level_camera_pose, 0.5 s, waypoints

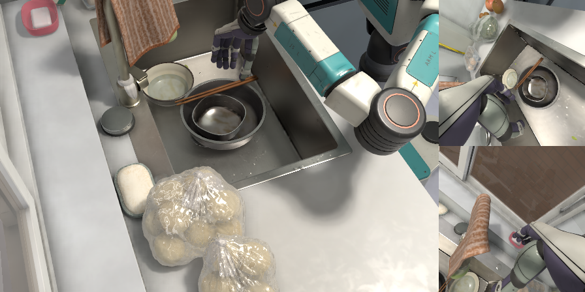R -186 623 982, 0 100 0, -94 0 -35, 93, tips 15 -10 122, 21 103 119, 4 105 123, -13 105 119, -28 101 98. L 26 837 829, -14 92 -37, 42 -29 -86, 45, tips 15 -18 122, 21 -78 123, 4 -77 123, -12 -78 120, -28 -80 107. Camera 1145, -1 81 59, 100 1 0
R454656496500600500406500465093t500500500i500500500m500500500r500500500l500500500 L507709457486592463542471414045t500500500i500500500m500500500r500500500l500500500

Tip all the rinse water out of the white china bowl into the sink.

L503724480475589461508462408045
